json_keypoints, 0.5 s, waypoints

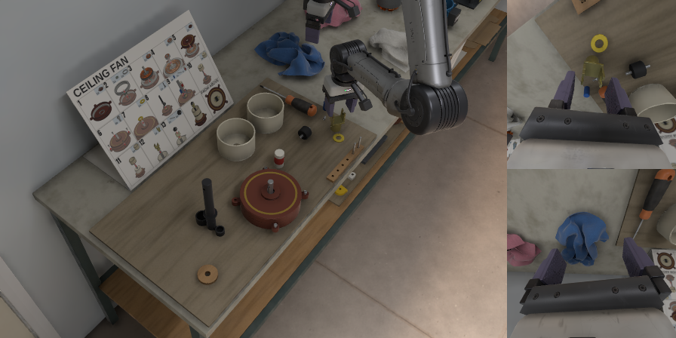R 60 -56 184, 0 0 -100, 67 74 0, 94. L 83 180 93, 0 0 -100, 100 -3 0, 51. Base. Camera 615 1105 1105, -19 -60 -78, -96 30 0
{"right": {"points": [60.5, -55.3, 304.4, 22.2, -98.0, 184.5, 98.4, -13.2, 184.2]}, "left": {"points": [82.4, 179.6, 213.1, 118.2, 178.7, 93.2, 47.4, 180.8, 93.0]}, "base": [0.0, 0.0, 0.000]}

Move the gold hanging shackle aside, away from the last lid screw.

{"right": {"points": [60.4, -55.4, 304.6, 22.1, -98.1, 184.8, 98.3, -13.3, 184.4]}, "left": {"points": [85.7, 179.0, 183.9, 117.5, 178.2, 63.7, 52.7, 180.7, 64.1]}}
